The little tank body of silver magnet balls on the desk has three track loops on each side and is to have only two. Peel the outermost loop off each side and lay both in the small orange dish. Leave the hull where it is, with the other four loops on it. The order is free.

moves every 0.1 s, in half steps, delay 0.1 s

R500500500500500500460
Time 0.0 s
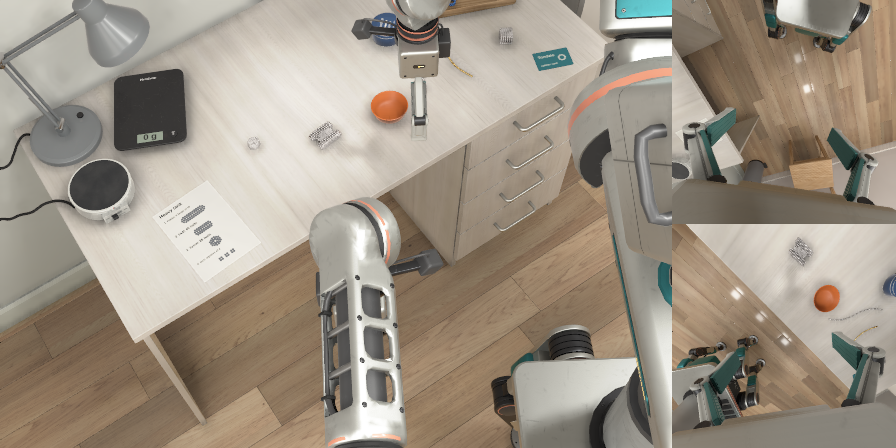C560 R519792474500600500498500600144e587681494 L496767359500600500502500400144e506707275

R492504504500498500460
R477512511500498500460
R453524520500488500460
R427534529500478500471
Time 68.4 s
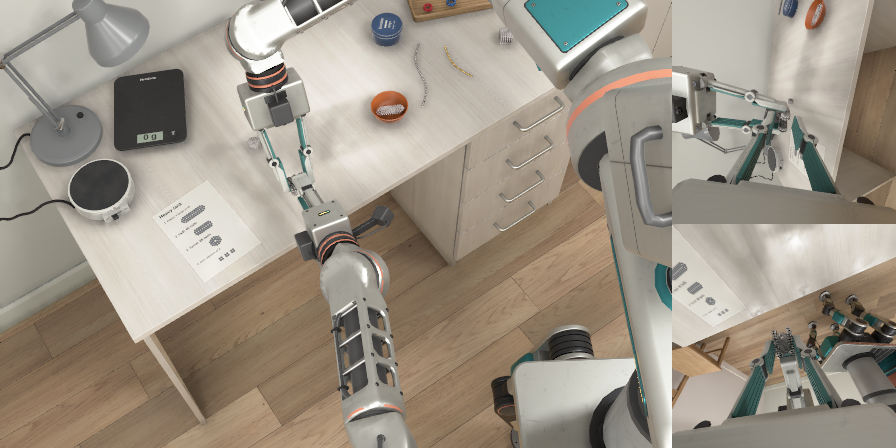C560 R467802445515590460593500537031e536717490 L472801435467543584515590460030e510758301

R502500501 L540432400
R504502515500496503500 L538426409
R507504532502492504500 L533426423e484448417
R509506546503480510500 L525438444
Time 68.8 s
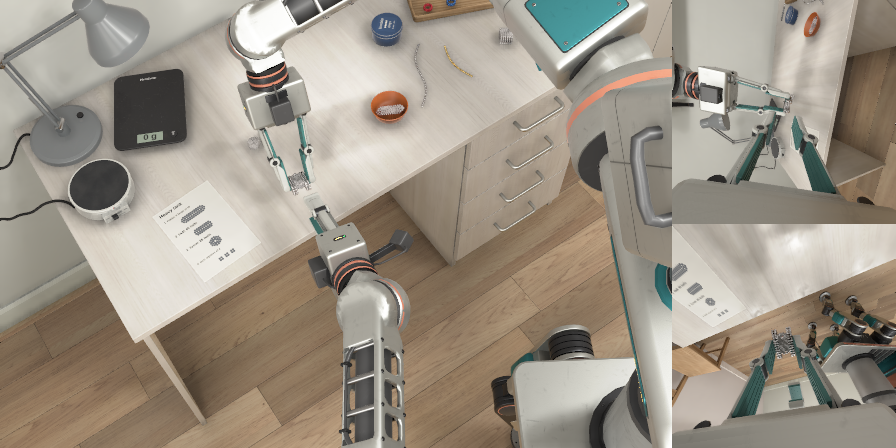C560 R468802446515591460593501538031e536717490 L478790419466543584515590460030e505755282

R510506551502472514500 L517452463
R510508551502462518500 L508474481
R509508549503460520500 L503488492
R509506546505456521500
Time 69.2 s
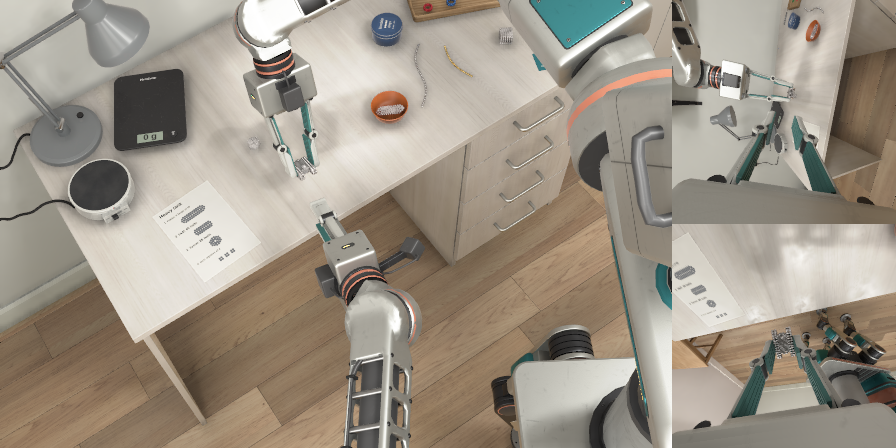C560 R469804455514592464584508553031e539719493 L481782412467543584515590460030e504748273

R508506543505456521500
R507506542504456518500e521514515
R508510543504456518500e523516516
R507510545505456516500e518512513 L500500500
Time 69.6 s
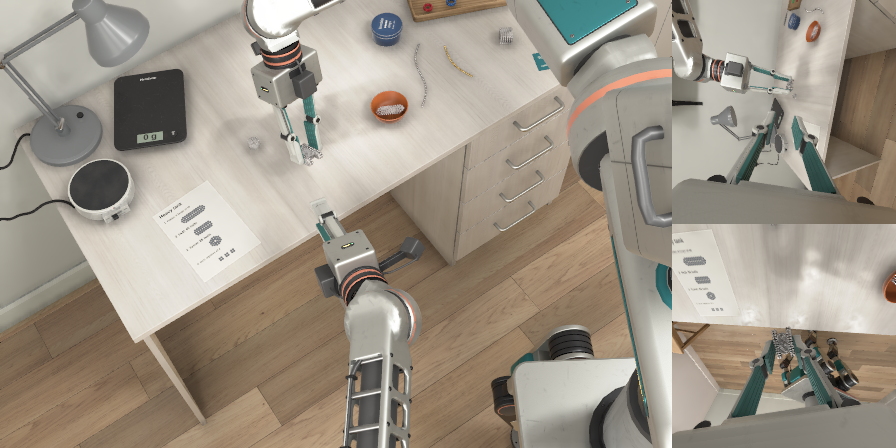C560 R471805462511595470566515573031e543720496 L481782412467543584515590460030e504748273

R508510543505454516500e517500510
R507510542505454516500e516498509
R508512543507454515500
R508516543507456515500
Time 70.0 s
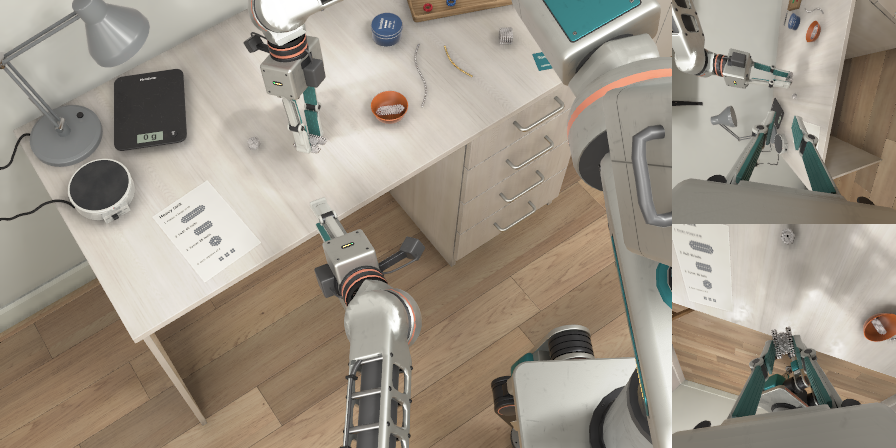C560 R472807470509597476542518589031e546722497 L481782412467543584515590460030e504748273

R507514542507456515500e516500509
R508516540505454514500
R508516540506454512500
R508520540507454510500
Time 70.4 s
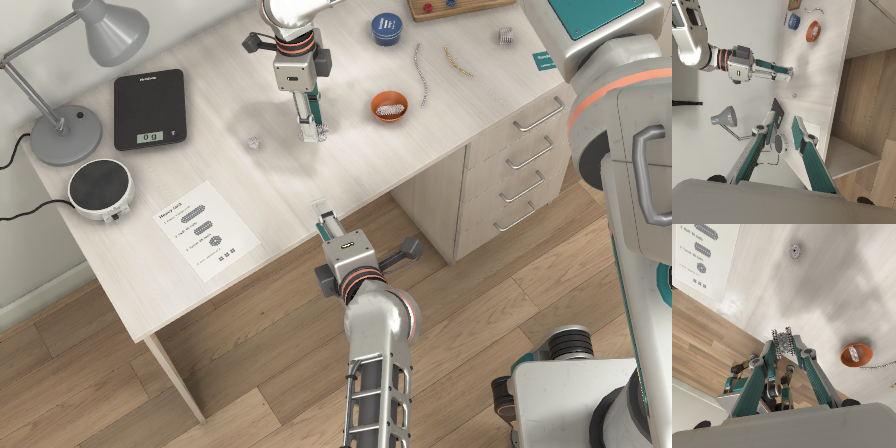C560 R474809477507598481515517597031e550722499 L481782412467543584515590460030e504748273

R506522539509454511500e513500507
R506524536509454511500
R507524537507454510500
R507528535509454509500e511502505
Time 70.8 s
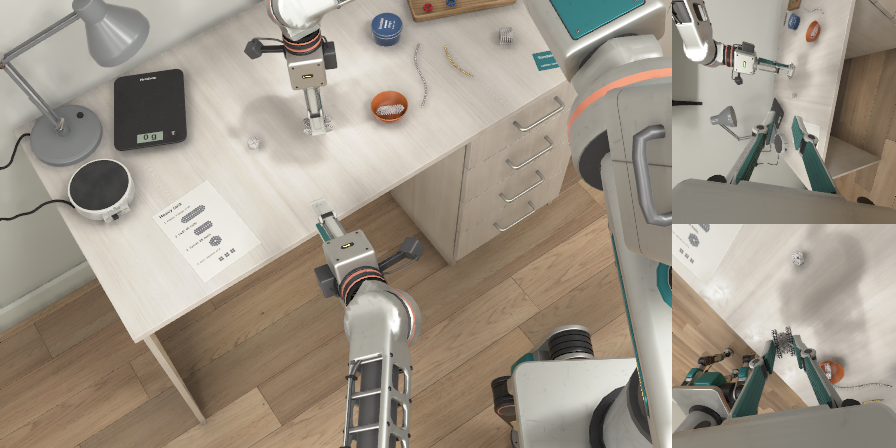C560 R475813484504599488486512598031e552723500 L481782412467543584515590460030e504748273

R505530534509454509500e505502504
R504532528509454509500e503500502
R504534525510454507500e500498500
R505540524510454507500e500502500
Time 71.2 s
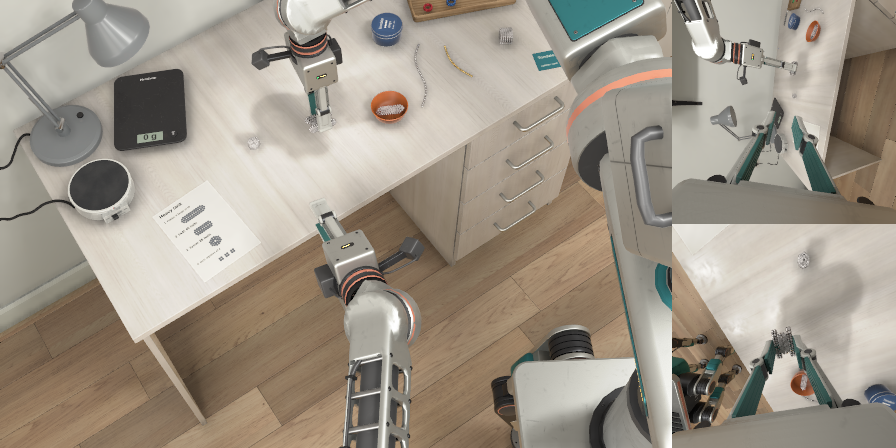C560 R476819489502600494459507591031e553723501 L481782412467543584515590460030e504748273

R505546521509454504500
R503556517508462503500e489506495
R502564514506474502500e477502488
R501558508503486502500e475496487
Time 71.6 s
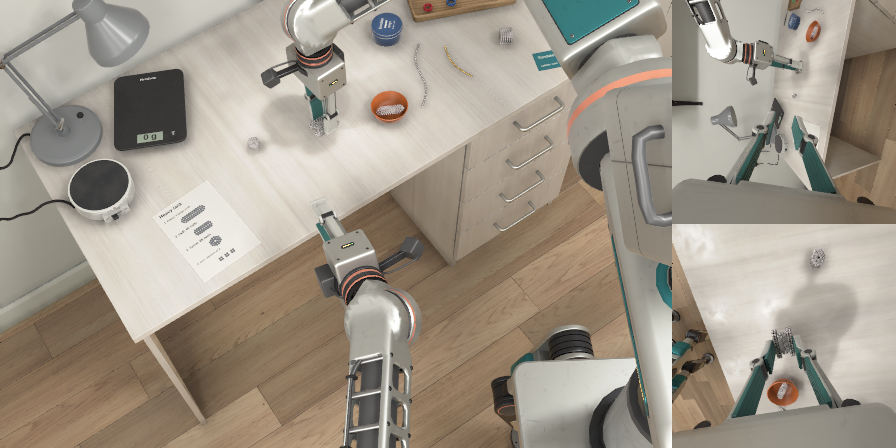C560 R477827493501600499437501578031e552724501 L481782412467543584515590460030e504748273

R500544503e481496489
R499528502
R500522500
R500514500
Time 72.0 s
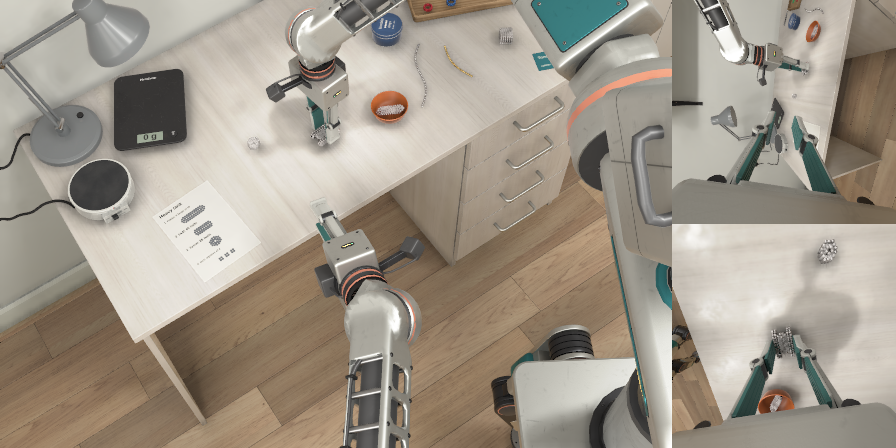C560 R477835493500600500434500575031e548724499 L481782412467543584515590460030e504748273

hold
R500502500
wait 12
R500502500500500500531
hold
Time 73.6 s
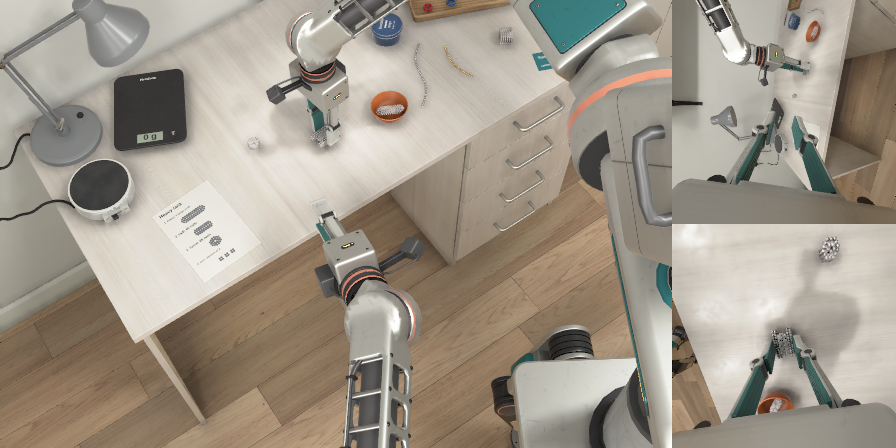C560 R477837493500600500434500575031e547725498 L481782412467543584515590460030e504748273

hold
hold
hold
hold
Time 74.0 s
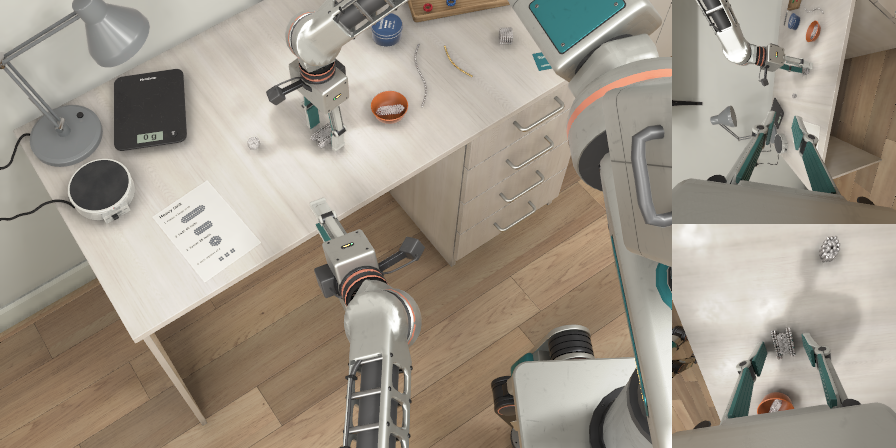C560 R477837493500600500434500575062e547725498 L481782412467543584515590460030e504748273

R500494500
R500484500
R500466500
R501444498
R500422500
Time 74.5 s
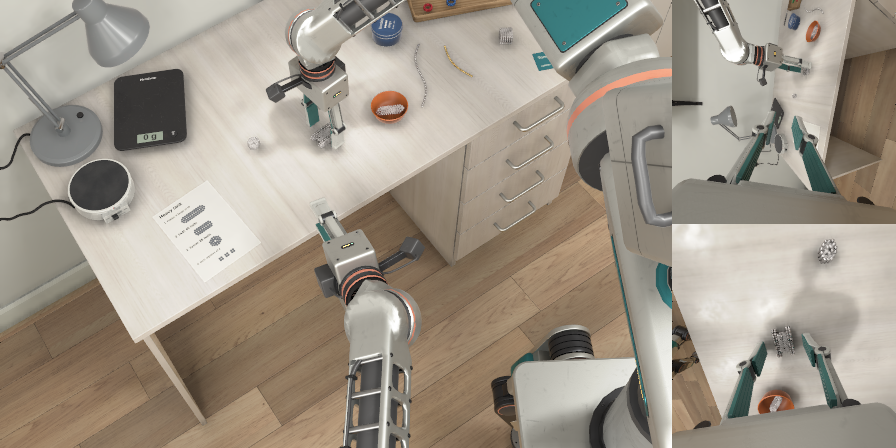C560 R477834493500600500434500575062e548724499 L481782412467543584515590460030e504748273

R500404500
R502400501
R500406500
R501422498
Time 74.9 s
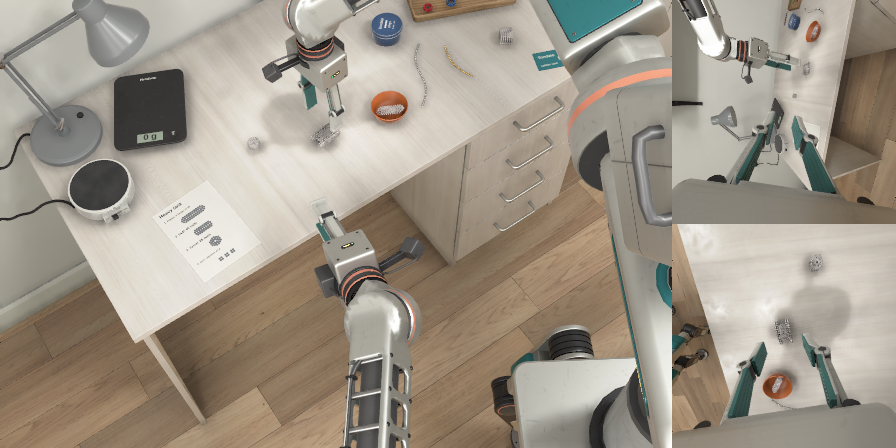C560 R477819493499600500434499575062e554719501 L481782412467543584515590460030e504748273

R500442500
R500462500
R500480500
hold
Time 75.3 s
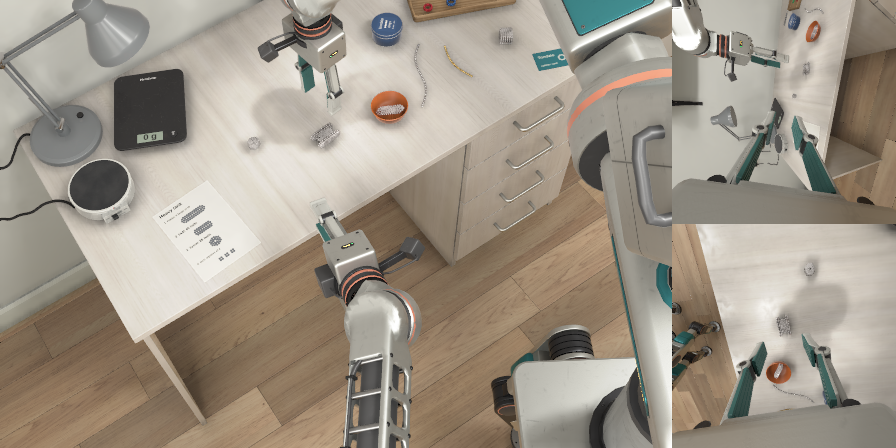C560 R477808493499600500434500575062e557715501 L481782412467543584515590460030e504748273

R500498500
hold
hold
hold
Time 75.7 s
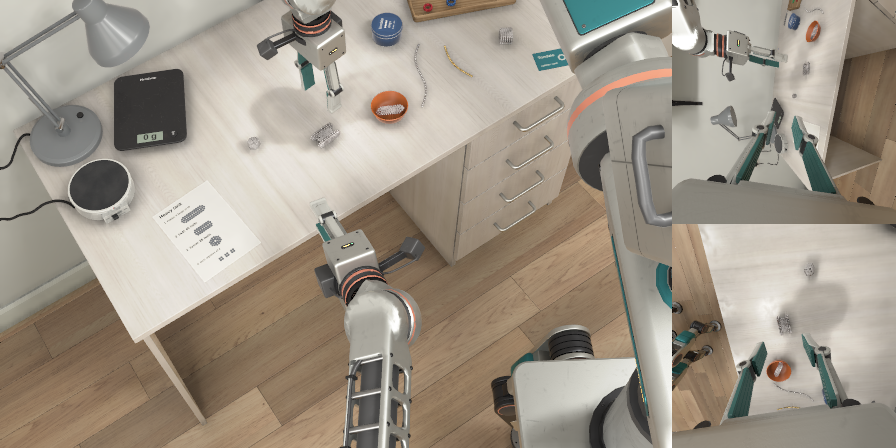C560 R477807493500600500434500575062e557715501 L481782412467543584515590460030e504748273

hold
hold
hold
hold
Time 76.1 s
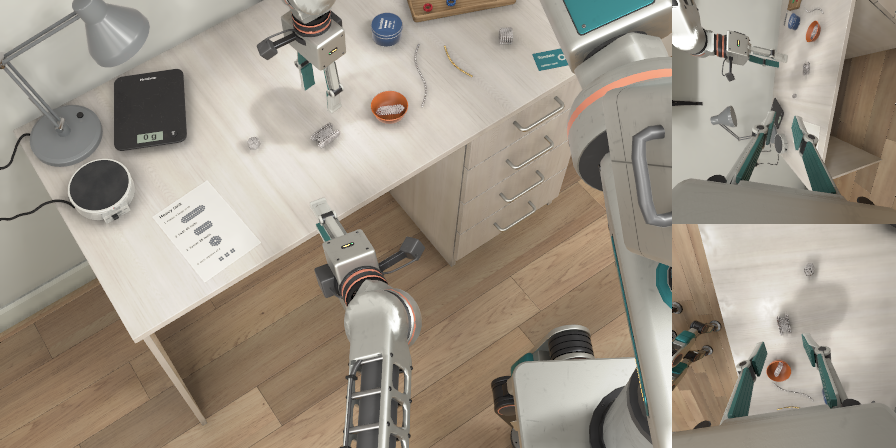C560 R477807493500600500434500575062e557715501 L481782412467543584515590460030e504748273

hold
hold
hold
hold
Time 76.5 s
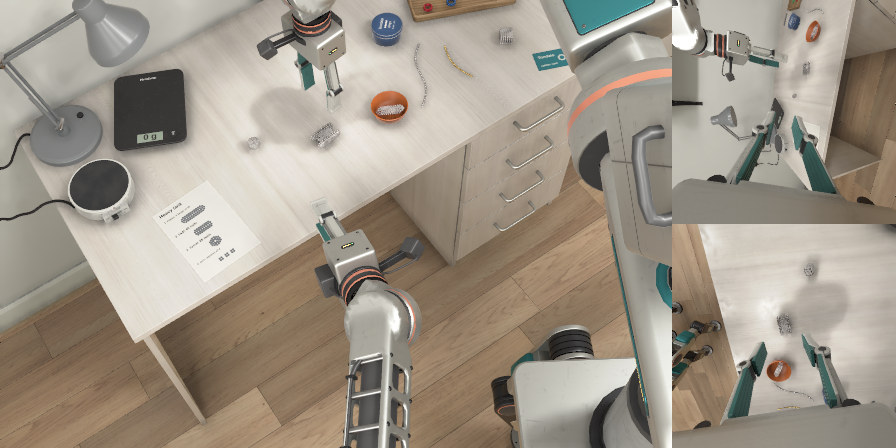C560 R477807493500600500434500575062e557715501 L481782412467543584515590460030e504748273

done
